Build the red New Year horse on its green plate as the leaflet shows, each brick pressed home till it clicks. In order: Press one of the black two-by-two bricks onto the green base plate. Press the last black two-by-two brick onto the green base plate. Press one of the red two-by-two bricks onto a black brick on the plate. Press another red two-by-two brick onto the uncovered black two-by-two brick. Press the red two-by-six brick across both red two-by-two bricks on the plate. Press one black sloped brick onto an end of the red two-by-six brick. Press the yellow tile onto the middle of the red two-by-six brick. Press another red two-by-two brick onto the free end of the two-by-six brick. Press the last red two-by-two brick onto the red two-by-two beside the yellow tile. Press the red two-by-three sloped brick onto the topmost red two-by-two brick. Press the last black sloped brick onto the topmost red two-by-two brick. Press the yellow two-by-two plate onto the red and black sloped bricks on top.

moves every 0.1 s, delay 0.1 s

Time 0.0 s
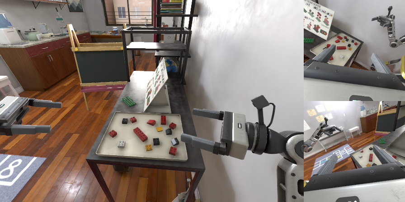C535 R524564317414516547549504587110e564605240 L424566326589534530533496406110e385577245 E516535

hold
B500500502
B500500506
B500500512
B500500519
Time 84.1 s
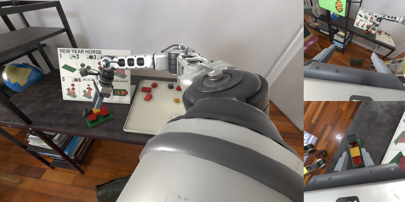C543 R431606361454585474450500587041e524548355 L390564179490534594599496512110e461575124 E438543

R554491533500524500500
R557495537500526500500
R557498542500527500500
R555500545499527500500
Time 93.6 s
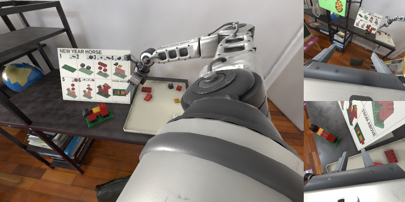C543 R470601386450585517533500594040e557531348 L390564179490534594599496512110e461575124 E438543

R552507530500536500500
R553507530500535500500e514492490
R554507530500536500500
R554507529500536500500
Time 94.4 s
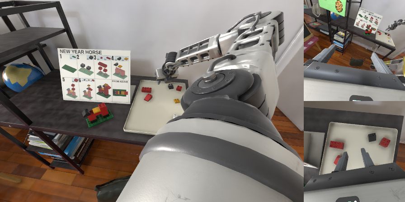C543 R516608412490585552598500518040e567524341 L390564179490534594599496512110e461575124 E438543

R553511525500535500500
R548514522500531500500
R541516518500526499500
R528521512501518499500
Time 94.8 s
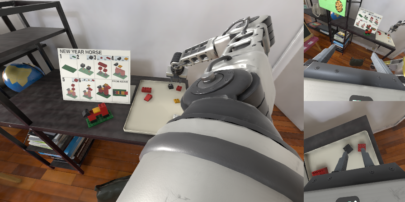C543 R538613422516585550595500470040e564526344 L390564179490534594599496512110e461575124 E438543

R515524506501510500500
R506519502500504500500
R501511501
hold
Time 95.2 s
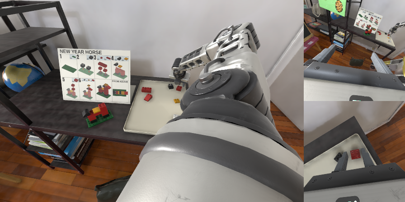C543 R544621424523585548590500457040e559531347 L390564179490534594599496512110e461575124 E438543

R500501500500500500500
hold
hold
R499509500
R499517500
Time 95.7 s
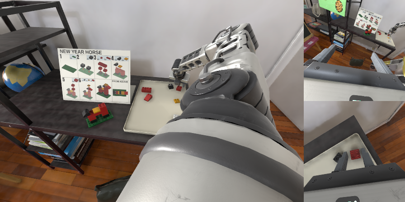C543 R544622425523585548590500457040e559532348 L390564179490534594599496512110e461575124 E438543

R499517500
R500512500
hold
R500502500
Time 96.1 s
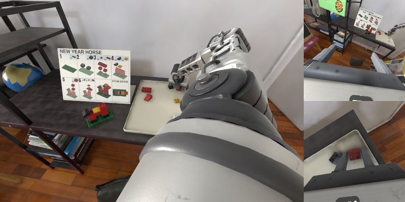C543 R544629425523585548590500457040e556535349 L390564179490534594599496512110e461575124 E438543

hold
hold
R500500500500500500460
hold
hold
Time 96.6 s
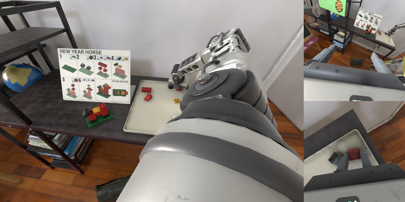C543 R544629425523585548590500457030e556535349 L390564179490534594599496512110e461575124 E438543

hold
R500496500
R499489500
R496479498500499500500
R490472495500498500500
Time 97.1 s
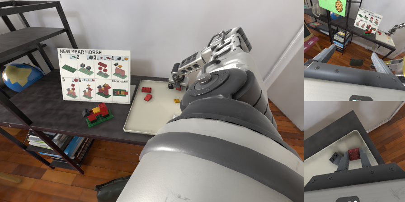C543 R544627425523585548590500457030e557534349 L390564179490534594599496512110e461575124 E438543

R478471488500494500500
R463476480500490500500
R451482473500486500500
R444487469500484500500
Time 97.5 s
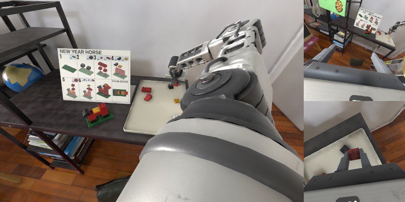C543 R535615419518585550594500465030e562528346 L390564179490534594599496512110e461575124 E438543

R440490467500484500500
R439491467500484500500
R439492466500483500500
R439493466500483500500
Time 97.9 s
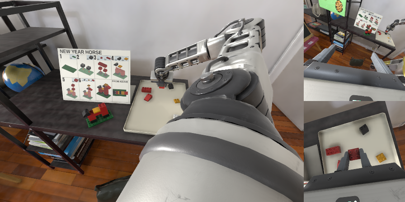C543 R510610405507585553599500488030e561528346 L390564179490534594599496512110e461575124 E438543

R439493466499483500500
R439492466499484500500
R439492466500484500500
R439493466500483500500
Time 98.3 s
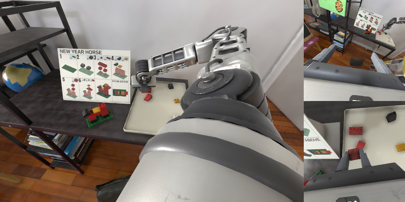C543 R484607391494585553599500513030e554534350 L390564179490534594599496512110e461575124 E438543

R439493466500483500500e464516511
R439493466500484501500
R441494467500484501500
R446497469499485500500
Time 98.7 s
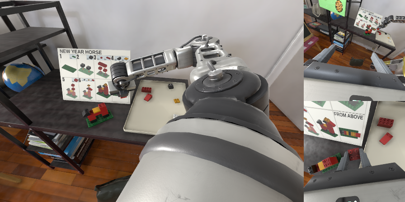C543 R457603376481585550593500537030e538542355 L390564179490534594599496512110e461575124 E438543

R455500475500488500500
R468505482500491500500
R482508489500494500500
R493508496
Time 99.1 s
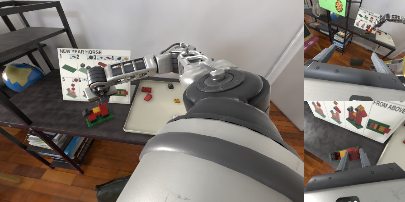C543 R438603365472585545585499553030e523547355 L390564179490534594599496512110e461575124 E438543

R498505499
hold
hold
hold
hold
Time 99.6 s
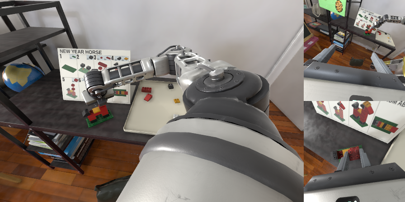C543 R436606363471585544584500555030e521549355 L390564179490534594599496512110e461575124 E438543

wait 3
R498501503
R496502506
R496502506
R497502503500501501500
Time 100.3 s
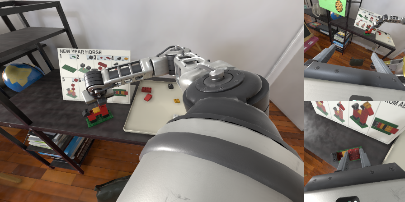C543 R435606365471585544584500555030e521549355 L390564179490534594599496512110e461575124 E438543

R499503501
R500504500
R500504500
R500505500
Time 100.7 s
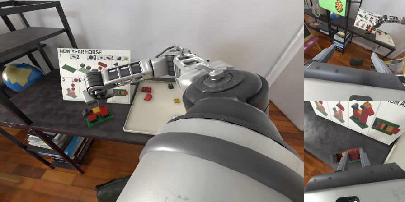C543 R435607366471585545584500554030e520549355 L390564179490534594599496512110e461575124 E438543

R500506500
R500507500499500499500
R500509500
R500510500
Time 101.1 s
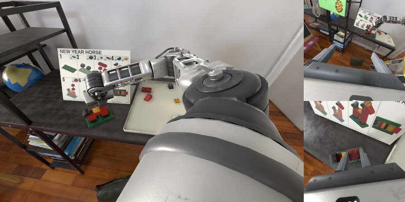C543 R434609366471585544584500554030e520550355 L390564179490534594599496512110e461575124 E438543

R500509500499499499500
hold
hold
R500505500499500499510
R500501500500500500515
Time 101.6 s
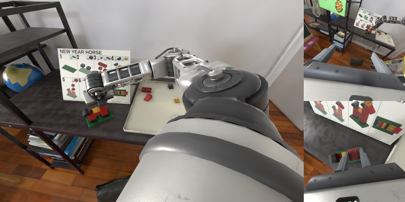C543 R434609366471585544584500554030e520550355 L390564180490533594599496512110e461575124 E438543

R500500500
hold
hold
hold
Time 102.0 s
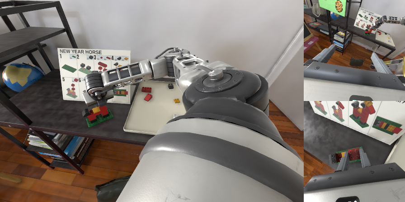C543 R434609366471585545584500554038e520550355 L390564179490534594599496512110e461575124 E438543

hold
R500498500
R500492500e502493502
R501485501
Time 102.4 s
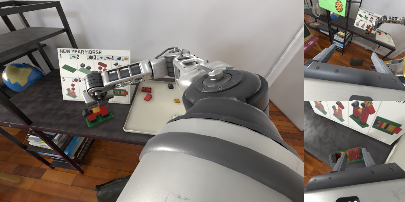C543 R434608366471585544584500554045e520550355 L390564179490534594599496512110e461575124 E438543

R503477502500503500500
R507473504499506500500
R516478509498512499500
R526489514498518499500
